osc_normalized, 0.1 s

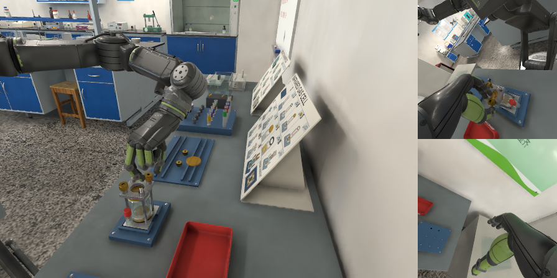R 502 -147 424, 0 0 -100, 100 0 0, 96, tips 15 -12 123, 21 106 124, 4 106 125, -13 107 122, -28 104 102. L 475 285 141, 6 -14 -99, 41 91 -10, 25, tips 15 -27 124, 23 -67 125, 6 -67 125, -10 -40 66, -22 -39 60. Base. Camera 787 -55 467, -38 79 -48, 90 44 1

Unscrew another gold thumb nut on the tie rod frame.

[0.002, -0.002, -0.001, 0.000, 0.000, 0.000, -1.00, 0.000, 0.000, 0.000, 0.000, 0.000, 0.000, 0.000, 0.000, 0.000, 0.000, 0.000, 0.000, 0.000, 0.000, 0.000, 0.002, -0.001, -0.005, -0.004, -0.003, -0.336, 0.48, 0.000, 0.000, 0.000, 0.000, 0.000, 0.000, 0.000, 0.000, 0.000, 0.000, 0.000, 0.000, 0.000, 0.000, 0.000, 0.000, 0.000, 0.000]
